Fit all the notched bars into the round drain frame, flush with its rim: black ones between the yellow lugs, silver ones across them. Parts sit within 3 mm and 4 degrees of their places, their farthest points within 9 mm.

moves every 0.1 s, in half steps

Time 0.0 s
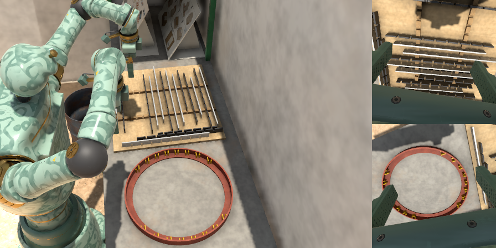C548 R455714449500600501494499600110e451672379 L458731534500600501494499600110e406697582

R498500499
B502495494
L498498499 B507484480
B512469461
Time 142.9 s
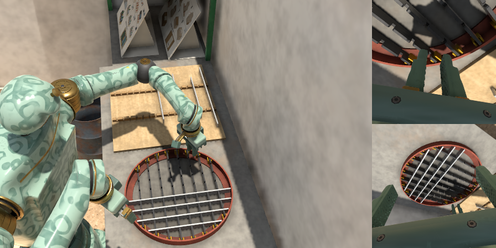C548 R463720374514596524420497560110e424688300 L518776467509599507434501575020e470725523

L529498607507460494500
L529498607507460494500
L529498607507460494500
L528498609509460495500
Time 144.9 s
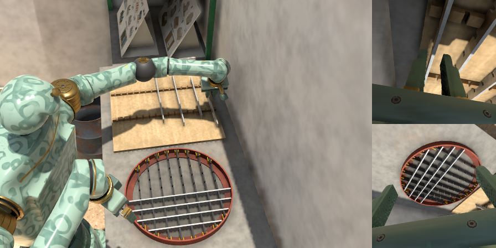C548 R463720374514596524420497560110e424688300 L539780547495594534402501482020e469725525

L499504497
L499510497
L498518499498502499500
L498522499
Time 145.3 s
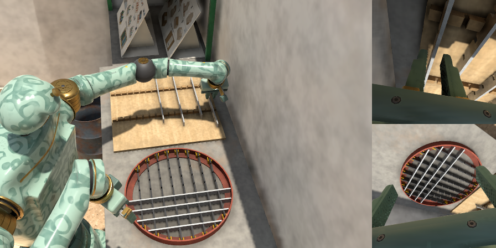C548 R463720374514596524420497560110e424688300 L539783547495594533401501483020e469726525

L497524501500500500500
L500524500
L501520498
L498514499
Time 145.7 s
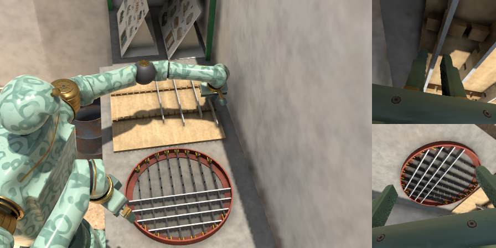C548 R463720374514596524420497560110e424688300 L539788547495594533401500483020e469729524

L498506499
hold
hold
L500498500500500500480
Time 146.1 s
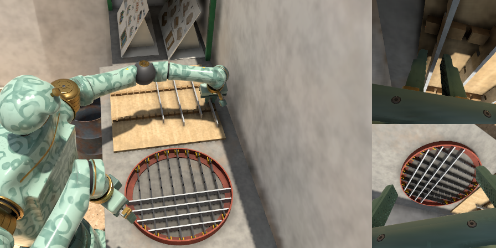C548 R463720374514596524420497560110e424688300 L539789547495594533401501483020e469729524

hold
hold
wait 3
L498488499
L498474499
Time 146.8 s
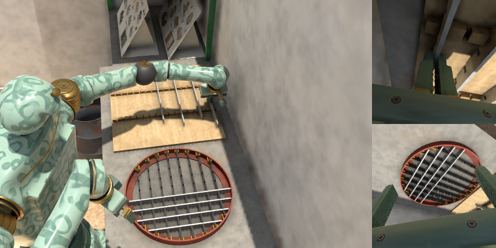C548 R463720374514596524420497560110e424688300 L539789547495594533401500483005e469729524

L497454501
L496442498
L495440491500502500500
L490446478500506500500
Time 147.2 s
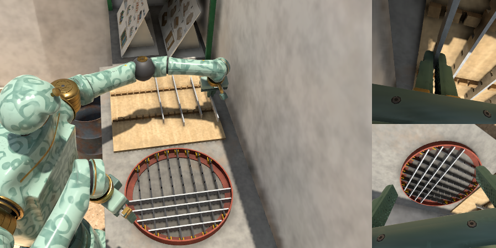C548 R463720374514596524420497560110e424688300 L539778546495594533401501483005e468725526

L483462455502518501500
L474476431502530501500
L463488411500538500500
L458496402500540500500e471494531
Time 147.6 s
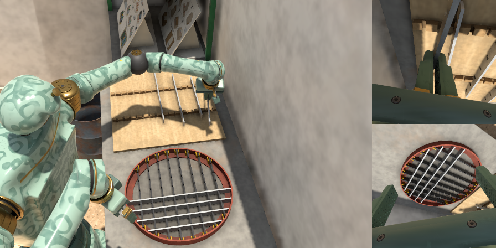C548 R463720374514596524420497560110e424688300 L534772533502594534400501502005e462723534

L458500398499542502500e480494520
L459500396499542502500e489496510
L459500396499540502500
L459498394500542500500
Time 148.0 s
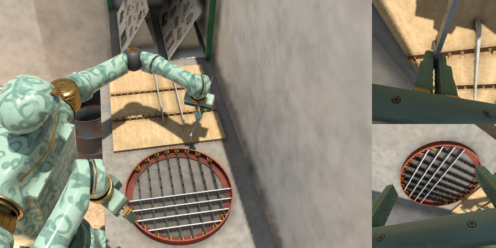C548 R463720374514596524420497560110e424687300 L526773512512594532405501532005e458722536

L459498396500542500500
L458498394500542500500
L459498394499540502500
L459498394499542502500
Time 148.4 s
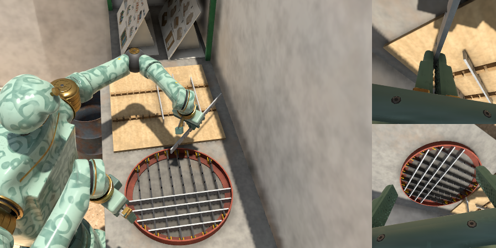C548 R463720374514596524420497560110e424688300 L517772490521594527419501559005e461723534

L459500396500542500500
L457500395500542500500
L458498394500540500500
L459498394500540500500
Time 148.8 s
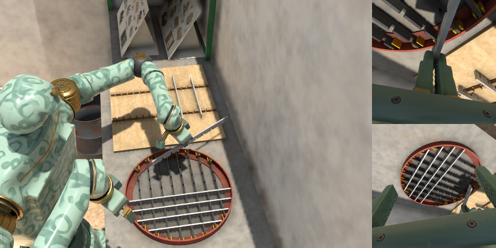C548 R463720374514596524420497560110e424687300 L509773468527594519440501580005e468723526

L457498395500542500500
L457498395500542500500
L458498398500540500500e536510433
L462500404501538498500
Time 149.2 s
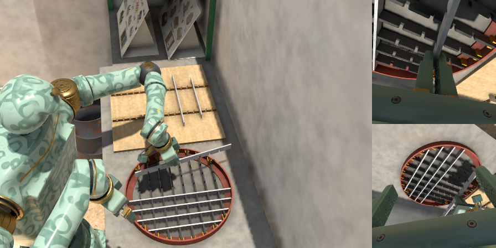C548 R463720374514596524420497560110e424688300 L500773446532594511467501594005e476724514

L469510423500532500500
L476520446500522500500
L485530469498512499500
L493536486
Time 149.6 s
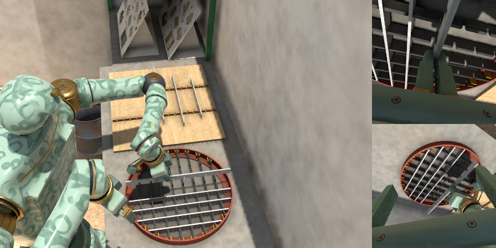C548 R463720374514596524420497560110e424688300 L495777434533594505484501599005e479728505

L497534497
L498528499
L498514499
hold
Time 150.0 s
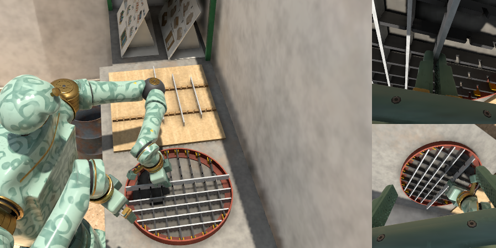C548 R463720374514596524420497560110e424688300 L495783433533594504484501599005e479733504

hold
L499502502501500498500
L498506504
L498510504
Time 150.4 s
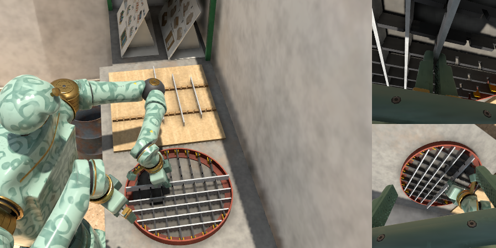C548 R463720374514596524420497560110e424688300 L495784433533594504484501599005e479733504

L499512502501500498500
L500512500
L500512500e496518498
L500514500
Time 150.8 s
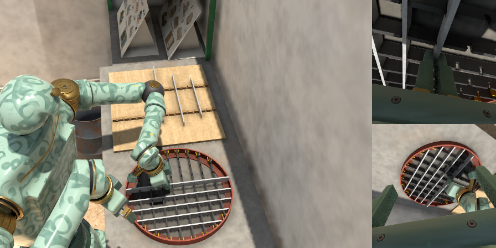C548 R463720374514596524420497560110e424688300 L495787433533594505484501599005e478736504

L497516501
L497514501
L500516500
hold
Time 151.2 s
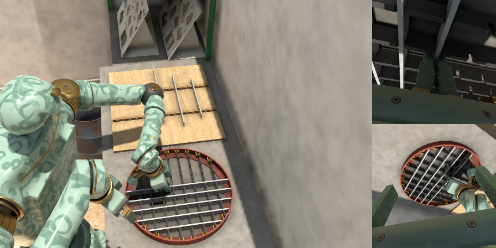C548 R463720374514596524420497560110e424688300 L495791433533594505484501599005e477739504

L497500501501500498500
hold
hold
L500502500500500500515
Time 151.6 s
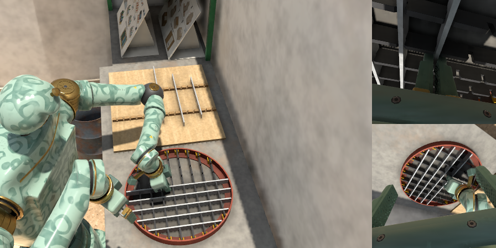C548 R463720374514596524420497560110e424688300 L495791433534594505484501599005e477739504

hold
hold
hold
L497496501
L497486501
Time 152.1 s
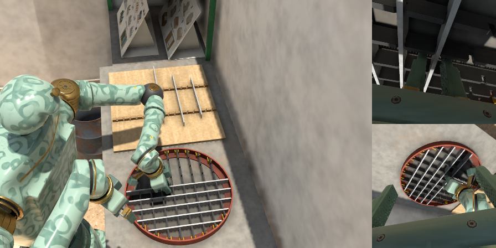C548 R463720374514596524420497560110e424688300 L495791433534594505484501599020e477739504

L500472500
L501452503
L498438510500498500500
L497436531499490502500
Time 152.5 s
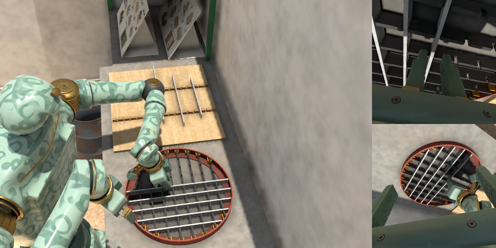C548 R463720374514596524420497560110e424688300 L495782434534594505483501599020e479732505

L497450556498480504500
L498470582497470507500
L498488602499464508500e460484581
L496498612498460510500
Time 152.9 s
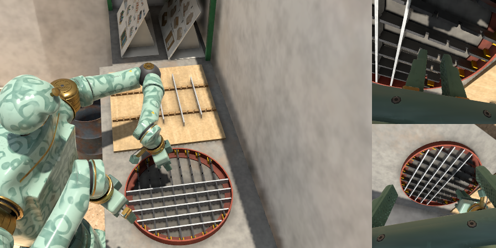C548 R463720374514596524420497560110e424688300 L495775450529595509465501594020e473725518

L493500613498458510500
L492500610497460507500
L492500610495460506500
L492500612495460506500
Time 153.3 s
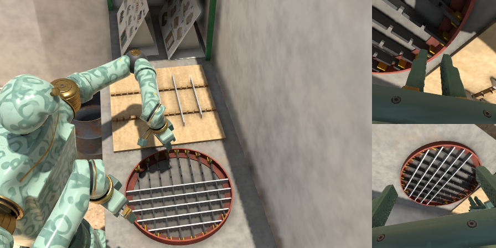C548 R463720374514596524420497560110e424688300 L493775473520597513439502579020e459723536

L489500613495460506500
L489500609495460506500
L489500609495460506500
L489500609495460506500
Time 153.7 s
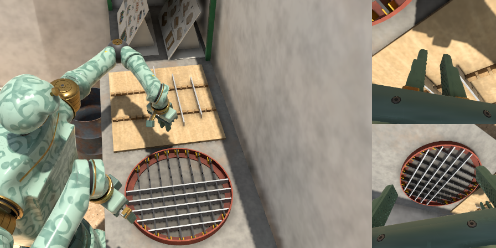C548 R463720374514596524420497560110e424688300 L491775497511599513419501558020e441721548

L488500606493462506500
L485500607494462504500
L483498606492460503500
L483498606492460503500
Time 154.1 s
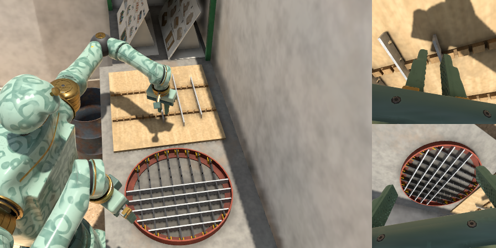C548 R463720374514596524420497560110e424688300 L489776520504599510406501533020e424719555

L483498606493462501500
L481500606493462501500
L480500605493462501500
L480500603493462501500e461502504
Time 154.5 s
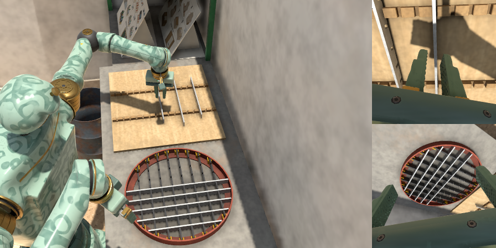C548 R463720374514596524420497560110e424688300 L485776542501600504400501505020e412717556

L484500596494464499500
L486508575494472499500
L491518551496480500500
L495524526
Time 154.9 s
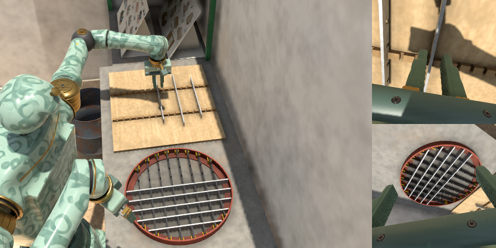C548 R463720374514596524420497560110e424688300 L482778558500600499401500484020e408717557

L499524508
L500516500
hold
hold
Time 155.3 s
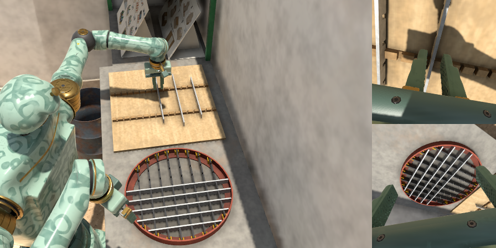C548 R463720374514596524420497560110e424688300 L482781560500600500402500483020e408717557

L498498499
hold
L498504499
L498510499
L498518499
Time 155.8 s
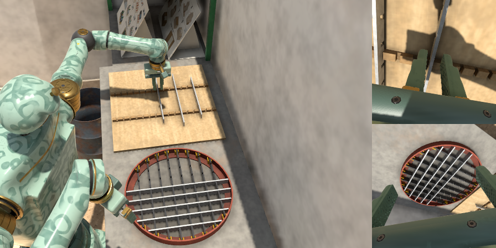C548 R463720374514596524420497560110e424688300 L482782559500600500401500483020e408717557

L499522502
L499524502
L498524499
L498520499
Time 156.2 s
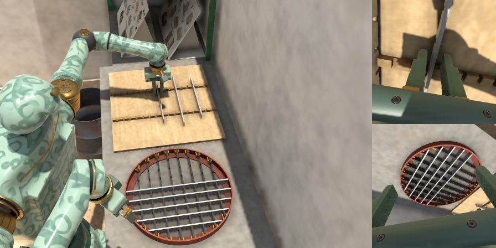C548 R463720374514596524420497560110e424688300 L481788559500600500401500483020e409718557

L500514500
hold
hold
hold
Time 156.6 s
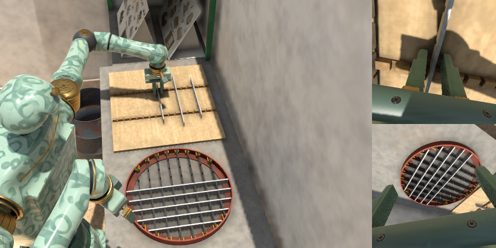C548 R463720374514596524420497560110e424688300 L482789560500600500401500483020e409718557

L498500499501498498480
hold
L500500500500500500500
hold
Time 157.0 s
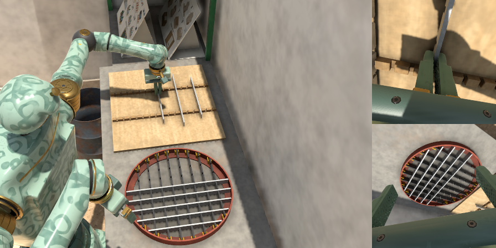C548 R463720374514596524420497560110e424688300 L482789559501600500402501482004e409718557

hold
hold
L500486500
L500470500
L498452499
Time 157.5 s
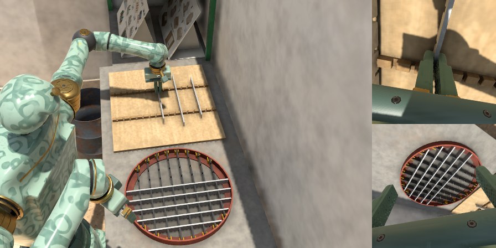C548 R463720374514596524420497560110e424688300 L482788560501600500402501482005e409717557

L499440497
L501440487500502500500e496502500
L505450474500508500500
L509466445500522500500
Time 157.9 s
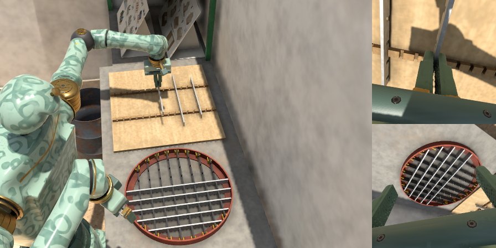C548 R463720374514596524420497560110e424688300 L482776558501600500401501483005e408717557

L513480421500534500500
L516490400500542500500
L520496391499544502500
L521498384499544502500
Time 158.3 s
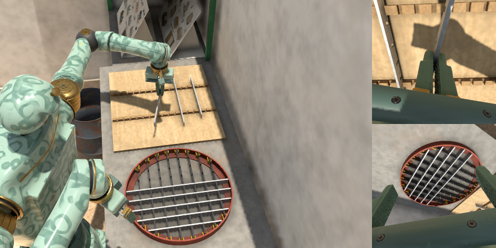C548 R463720374514596524420497560110e424688300 L486773537501600500401501513005e414717556

L520498386498544499500
L520498386498544499500
L520498386498546499500
L520498386499546502500
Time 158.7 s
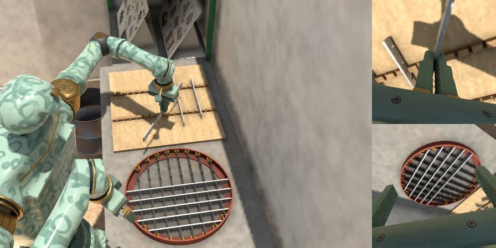C548 R463720374514596524420497560110e424688300 L490773513501600500410501544005e428720554

L520498386500544500500e584508469
L520498386500544500500e589506458
L520496386498544499500
L518498385497544501500
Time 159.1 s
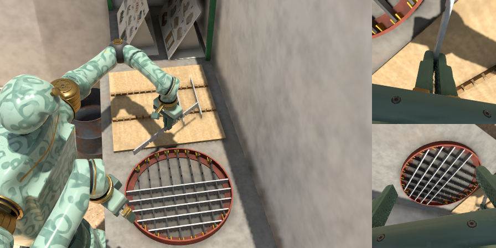C548 R463720374514596524420497560110e424687300 L494773489500600500429500571005e446722545

L522496387498544499500
L522496387500544500500
L519496388500544500500
L519498388498544499500
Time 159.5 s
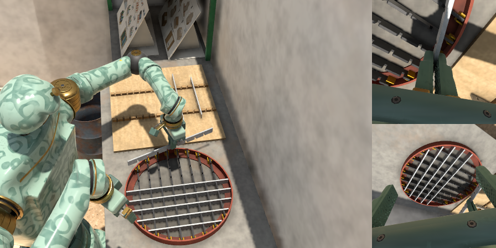C548 R463720374514596524420497560110e424687300 L498773469499600500452500588005e464724531

L520500391498544499500
L517508413500536500500
L512518438500528500500
L507532464
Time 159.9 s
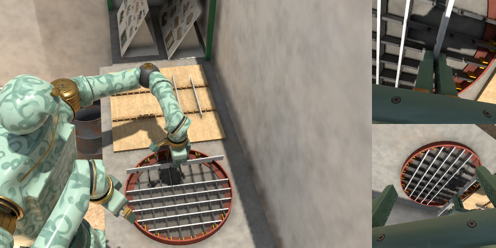C548 R463720374514596524420497560110e424687300 L502775447499600500482500598005e475726515

L503538484498504499500
L500536496
L499528502
L499516502
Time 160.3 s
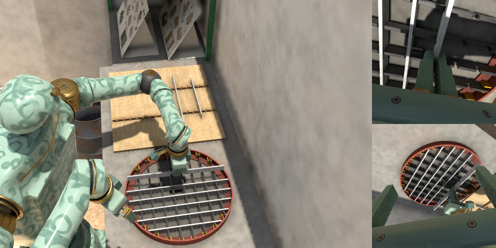C548 R463720374514596524420497560110e424687300 L503783444499600499484501599005e475731513

hold
hold
hold
L499502502501500498500
L499508502
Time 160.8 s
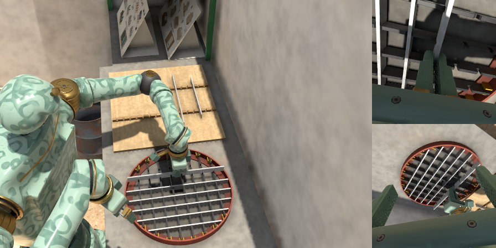C548 R463720374514596524420497560110e424687300 L503784444500600499484501599005e475732513

L499514502
L499516502
L497518501
L497518501
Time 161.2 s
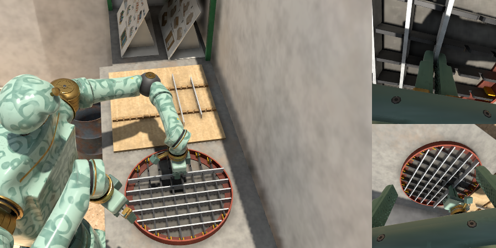C548 R463720374514596524420497560110e424688300 L503788445500600499484501599005e475734513

L500518500
L500516500
L498510499
hold
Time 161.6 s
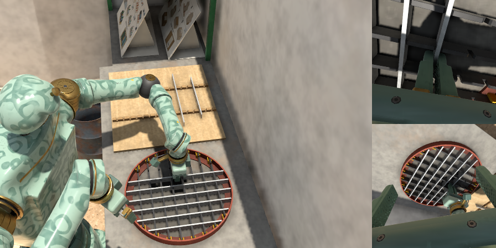C548 R463720374514596524420497560110e424687300 L503792444500600499484501599005e474736513

hold
L499500502500500500515
hold
hold
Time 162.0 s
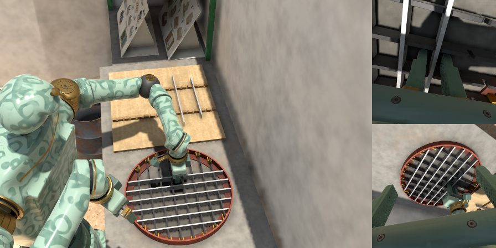C548 R463720374514596524420497560110e424688300 L503792445500600499484501599020e474736513

L498500499
L498492499
L498480499
L499462502
L500444504
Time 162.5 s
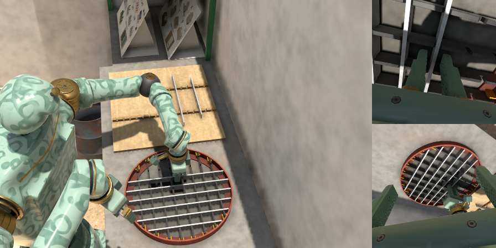C548 R463720374514596524420497560110e424688300 L503788445500600499484501599020e475734513

L500438511500498500500e502468510
L500448520500494500500
L499464537500486500500
L499474556500472500500
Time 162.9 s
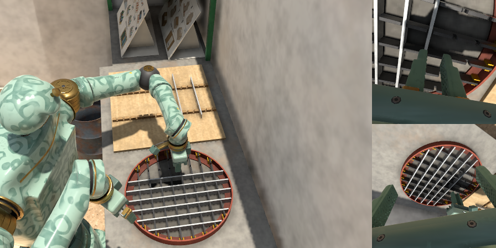C548 R463720374514596524420497560110e424688300 L503778449500600499479501598020e474728517

L500484579500462500500
L500494598500456500500
L500498607500452500500
L499500611500452500500
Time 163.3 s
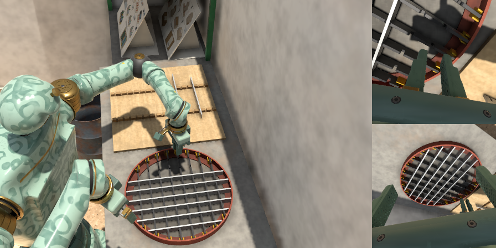C548 R463720374514596524420497560110e424688300 L503776468501600499451501587020e464725531

L501498612502452501500
L499498609502454501500
L500498607500454500500
L499500609500452500500
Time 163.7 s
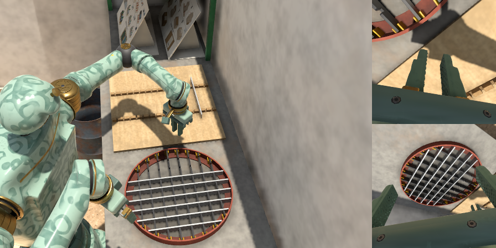C548 R463720374514596524420497560110e424688300 L503776491501600499424501565020e450723543

L501500610500452500500
L502498608500454500500
L500498607502454501500
L499500611502452501500
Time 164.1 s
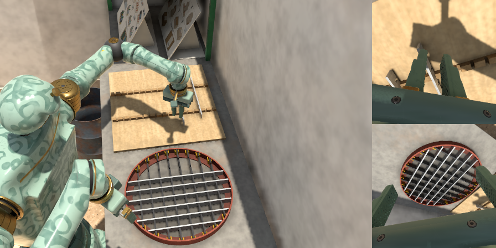C548 R463720374514596524420497560110e424688300 L504775514500600499406501535020e438721550

L501500612500452500500
L501498610500454500500
L502498604502456501500
L501498597503458499500
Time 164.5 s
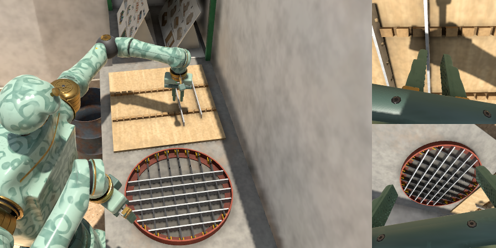C548 R463720374514596524420497560110e424688300 L504776537500600499400500502020e431721552

L501504581501464498500
L500512555501476498500
L500520529502488501500
L500524511502496501500
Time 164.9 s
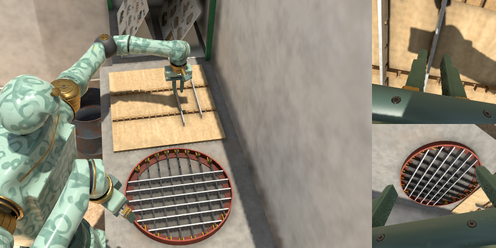C548 R463720374514596524420497560110e424688300 L504777550500600499401500483020e430721553

L499520502
hold
hold
hold
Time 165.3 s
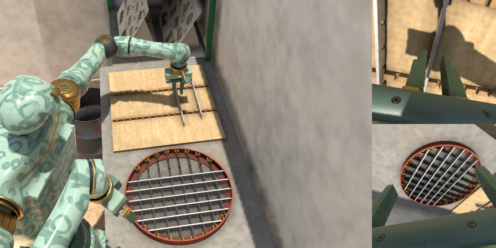C548 R463720374514596524420497560110e424688300 L504781550500600500402500483020e430721553

L501506498
L500512500499500497500
L500518500
L498522499500500500500
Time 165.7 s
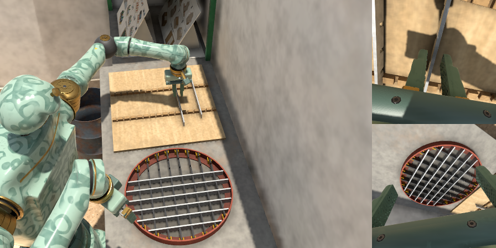C548 R463720374514596524420497560110e424688300 L504784550501600499402501483020e430721553

L498526499
L500524500
L500520500
L500514500
